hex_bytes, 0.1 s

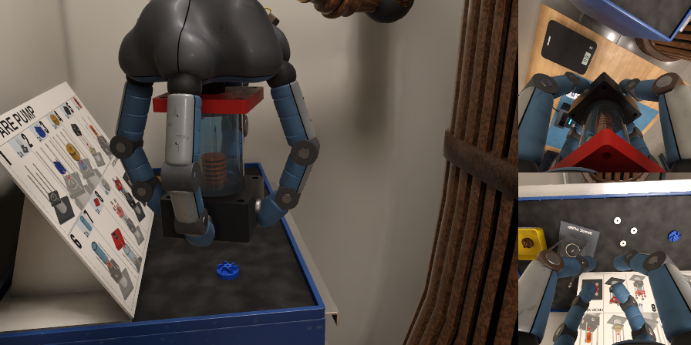R -87 159 885, 0 100 1, -64 1 -77, 44, tips 0 -32 179, 32 0 179, 0 32 179, -31 0 179. L -40 155 392, 0 100 0, 19 0 98, 65, tips 0 41 179, 42 0 178, 0 -43 178, -43 1 178. Base. Camera 382, -1 31 95, 100 2 0

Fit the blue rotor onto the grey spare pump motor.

9018EA8A3800800800C65800800800800800800800800800800800800800800800800800800BE2800800800800800800800800800800800800800800800
